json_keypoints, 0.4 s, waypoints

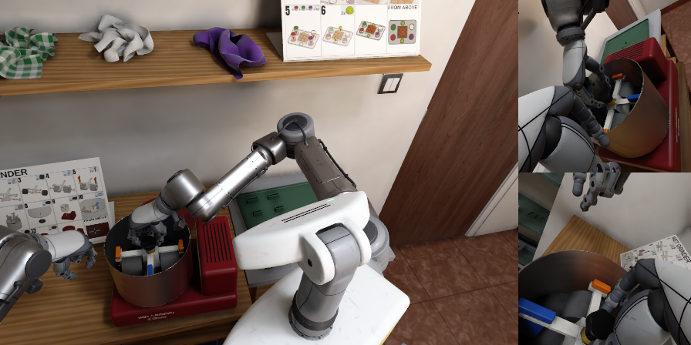R 568 14 1059, 1 1 -100, 67 75 1, 21, tips 14 26 134, 17 76 135, 7 49 67, -11 46 60. L 552 195 1128, 9 1 -100, -13 99 0, 10, tips 15 -32 134, 16 -70 136, 7 -46 80, -11 -43 71. Base. Camera -50 270 1915, 49 -55 -67, -69 -72 7
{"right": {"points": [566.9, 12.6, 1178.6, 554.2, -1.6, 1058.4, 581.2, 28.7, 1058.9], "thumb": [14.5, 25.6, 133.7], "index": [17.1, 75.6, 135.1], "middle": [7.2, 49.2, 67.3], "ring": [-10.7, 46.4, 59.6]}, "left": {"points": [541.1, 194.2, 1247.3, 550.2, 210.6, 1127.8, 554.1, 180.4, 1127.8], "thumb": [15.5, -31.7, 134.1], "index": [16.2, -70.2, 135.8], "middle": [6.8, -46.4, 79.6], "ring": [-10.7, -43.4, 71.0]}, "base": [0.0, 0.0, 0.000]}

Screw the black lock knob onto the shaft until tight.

{"right": {"points": [566.1, 13.9, 1177.7, 556.7, 7.6, 1057.6, 578.6, 20.8, 1057.9], "thumb": [20.5, 68.6, 115.7], "index": [23.6, 32.4, 114.6], "middle": [7.2, 49.3, 67.3], "ring": [-10.7, 45.6, 60.2]}, "left": {"points": [541.3, 193.9, 1247.2, 550.4, 210.5, 1127.7, 554.3, 180.1, 1127.8], "thumb": [15.4, -31.8, 134.0], "index": [16.0, -69.8, 135.7], "middle": [6.9, -46.7, 79.1], "ring": [-10.7, -43.4, 71.1]}}
